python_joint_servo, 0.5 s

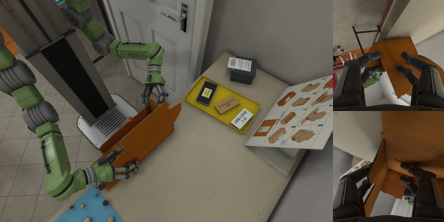R joints 16 18 18 60 98 -112 -164, 613 -118 842, 26 84 -48, -92 6 -39, 55, tips 18 -36 147, 18 35 147, -18 36 147, -18 -36 146. L joints 19 -30 47 88 85 -94 -156, 509 127 867, 57 -67 -47, 81 40 42, 43, tips 18 36 146, 18 -24 144, -18 -29 146, -18 29 145. Torso joints 653. Base. Camera 872 -139 1578, -36 34 -87, 74 68 -4
right.servo_j([0.273, 0.319, 0.310, 1.052, 1.706, -1.955, -2.854])
right.gripper.move(0.055)
right.move_thumb(0.018, -0.036, 0.147)
right.move_index(0.018, 0.035, 0.147)
right.move_middle(-0.018, 0.036, 0.147)
right.move_ring(-0.018, -0.036, 0.146)
left.servo_j([0.329, -0.524, 0.813, 1.537, 1.487, -1.645, -2.729])
left.gripper.move(0.043)
left.move_thumb(0.018, 0.036, 0.146)
left.move_index(0.018, -0.024, 0.144)
left.move_middle(-0.018, -0.029, 0.146)
left.move_ring(-0.018, 0.029, 0.145)
torso.move(0.653)
base.move(0.000, 0.000, 0.000)

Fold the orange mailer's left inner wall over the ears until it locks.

right.servo_j([0.269, 0.312, 0.293, 1.052, 1.689, -1.929, -2.902])
right.gripper.move(0.074)
right.move_thumb(0.018, -0.037, 0.147)
right.move_index(0.018, 0.055, 0.148)
right.move_ring(-0.018, -0.033, 0.146)
left.servo_j([0.132, -0.549, 0.897, 1.577, 1.175, -1.627, -2.444])
left.gripper.move(0.073)
left.move_thumb(0.018, 0.040, 0.147)
left.move_index(0.018, -0.049, 0.147)
left.move_middle(-0.018, -0.042, 0.147)
left.move_ring(-0.018, 0.041, 0.147)
